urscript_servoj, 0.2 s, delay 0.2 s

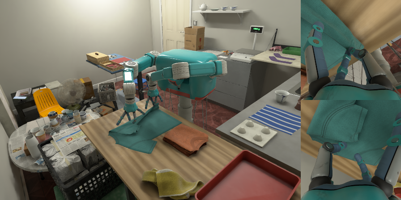R joints 94 13 -80 45 93 -84 -30, 577 -26 103, 6 -1 -100, 18 98 0, 28, tips 0 -21 123, 96 0 108, 0 21 123, -96 0 108. L joints 107 8 -92 96 -80 69 6, 293 -87 68, 1 2 -100, -17 -98 -2, 0, tips 0 2 123, 75 0 122, 0 -5 127, -77 0 122. Torso joints 472. Base. Camera 1218 755 760, -64 -61 -46, -66 75 -7
servoj([1.6346, 0.2339, -1.3932, 0.7818, 1.6199, -1.4685, -0.5245]) # right
rq_move(198) # right
set_thumb([0.000, -0.021, 0.123]) # right
set_index([0.096, 0.000, 0.108]) # right
set_middle([0.000, 0.021, 0.123]) # right
set_ring([-0.096, 0.000, 0.108]) # right
servoj([1.8590, 0.1392, -1.6044, 1.6776, -1.3938, 1.1992, 0.1026]) # left
rq_move(255) # left
set_thumb([0.000, 0.002, 0.123]) # left
set_index([0.075, 0.000, 0.122]) # left
set_middle([0.000, -0.005, 0.127]) # left
set_ring([-0.077, 0.000, 0.122]) # left
set_torso([0.472])
set_base([0.000, 0.000, 0.0000])

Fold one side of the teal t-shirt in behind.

rq_move(199) # right
set_thumb([0.000, -0.021, 0.124]) # right
set_ring([-0.096, 0.000, 0.109]) # right
servoj([1.8614, 0.1495, -1.5929, 1.6824, -1.3901, 1.1967, 0.0989]) # left
set_thumb([0.000, -0.026, 0.099]) # left
set_index([0.076, 0.000, 0.122]) # left
set_middle([0.000, 0.042, 0.083]) # left
set_ring([-0.076, 0.000, 0.122]) # left
set_base([0.000, 0.000, 0.0006])
